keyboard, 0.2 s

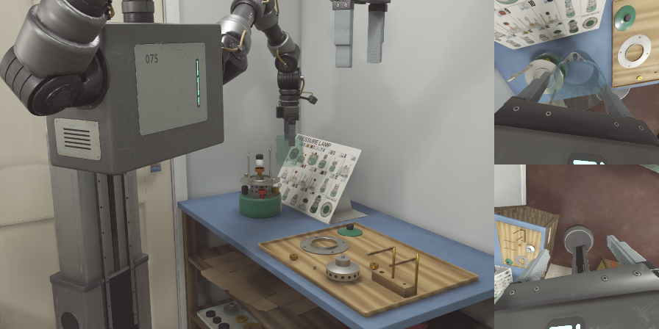R 159 33 785, 0 100 0, -53 0 -85, 110. L 138 351 1825, 0 100 -1, 7 -1 -100, 95. Base. Camera 639, 0 23 97, 100 2 0

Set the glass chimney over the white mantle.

L> a35 r23 w33 x3
